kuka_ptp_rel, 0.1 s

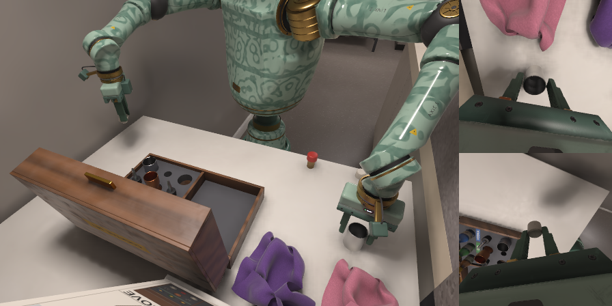R joints 98 -7 -111 44 -100 92 -137, 568 17 157, 1 -1 -100, -36 -93 1, 27. L joints 71 109 -106 94 113 -60 27, 187 645 51, 1 0 -100, 50 -86 1, 49. Torso joints 382. Base. Camera 577 824 584, -32 -70 -64, -89 46 -5

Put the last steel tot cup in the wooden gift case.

R: GRIP(22.2)
L: GRIP(45.5)
